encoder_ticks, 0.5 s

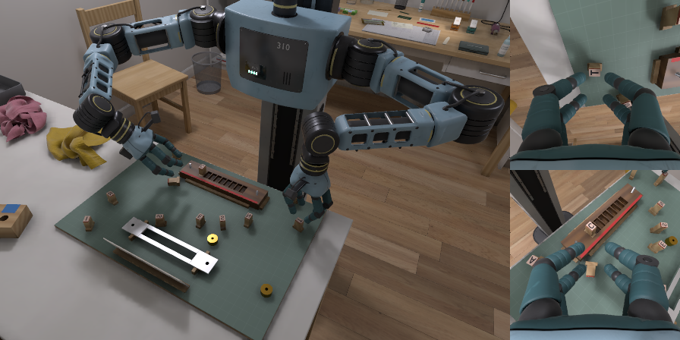R joints 80 53 -89 94 128 -80 -10, 414 -129 83, -39 59 -71, 75 65 13, 26, tips 19 -21 131, 19 21 131, -19 22 131, -19 -22 131. L joints 92 68 -98 128 -94 85 -42, 377 230 62, 0 0 -100, -21 -98 0, 24, tips 19 20 131, 19 -20 131, -19 -20 131, -19 20 131. Torso joints 625. Base. Camera 915 352 659, -67 -32 -66, -46 89 4
2953,2652,1036,3123,3508,1143,1939,26,19,-21,131,19,21,131,-19,22,131,-19,-22,131,3094,2817,932,3505,984,3012,1573,24,19,20,131,19,-20,131,-19,-20,131,-19,20,131,625,0,0,2048

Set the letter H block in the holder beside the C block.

2959,2642,999,3076,3555,1139,2002,26,19,-21,131,19,21,131,-19,22,131,-19,-22,131,3095,2817,932,3505,985,3013,1573,24,19,20,130,19,-21,131,-19,-21,131,-19,21,131,625,0,0,2048
